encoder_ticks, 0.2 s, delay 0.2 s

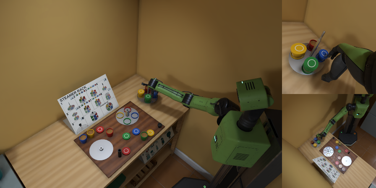R joints 30 44 64 -98 85, 462 -615 117, 0 -1 -100, -32 -95 1, 67, tips 15 6 124, 24 88 125, 6 88 125, -10 40 66. Torso joints 719. Base. Camera 475 610 1259, 6 -72 -69, -99 -12 4
2386,2549,2778,931,3013,67,15,6,124,24,88,125,6,88,125,-10,40,66,719,0,0,2048

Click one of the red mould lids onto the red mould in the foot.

2330,2506,2921,933,2923,67,15,6,124,24,88,125,6,88,125,-10,40,66,719,0,0,2048
